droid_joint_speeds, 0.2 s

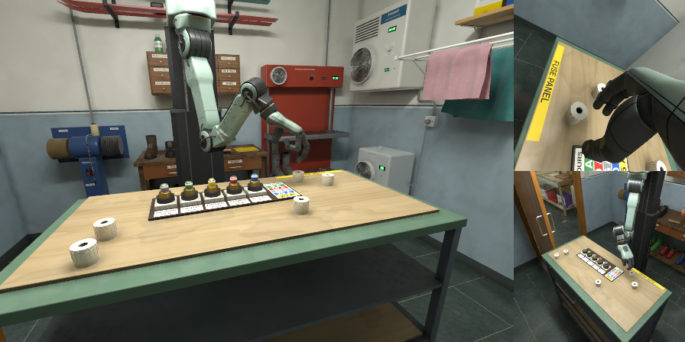R joints -22 9 123 25 -102 -32, 464 260 111, 0 -1 -100, 41 91 -1, 57, tips 19 18 149, 31 94 150, 8 94 149, -13 48 80. Torso joints 685. Base. Camera 1236 -121 300, -91 31 -27, 32 95 -2

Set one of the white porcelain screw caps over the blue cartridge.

[-0.41, 0.02, -0.28, -0.17, 0.32, 0.10, 0.51, 0.000, 0.000, 0.000, 0.000, 0.000, 0.000, 0.000, 0.000, 0.000, 0.000, 0.000, 0.000, 0.000, 0.000, 0.000, 0.00]
